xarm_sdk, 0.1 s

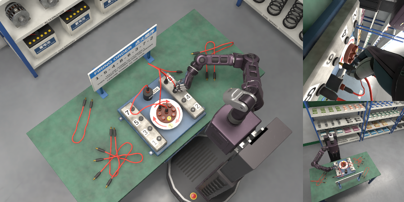R 409 -29 123, 46 74 -49, -86 51 -3, 4, tips 13 27 104, 13 50 106, 6 38 52, -8 36 47, -18 35 43. Base. Camera -44 571 1744, 28 -25 -93, -66 -75 1
arm.set_servo_cartesian([408.8, -29.0, 122.5, -176.3, 60.7, -117.2])
arm.set_gripper_position(44)
arm.move_thumb(12.8, 27.2, 104.4)
arm.move_index(13.1, 49.7, 105.5)
arm.move_middle(5.8, 38.1, 52.0)
arm.move_ring(-8.2, 36.3, 46.8)
arm.move_little(-18.4, 35.2, 42.8)
base.move(0.0, 0.0, 0.0)

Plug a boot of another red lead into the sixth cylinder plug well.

arm.set_servo_cartesian([408.3, -27.9, 113.8, -176.2, 60.7, -117.1])
arm.set_gripper_position(0)
arm.move_thumb(12.7, 41.1, 99.6)
arm.move_index(16.1, 35.6, 99.7)
arm.move_middle(5.8, 38.2, 52.0)
arm.move_ring(-8.3, 36.4, 46.5)
arm.move_little(-18.1, 35.2, 42.9)
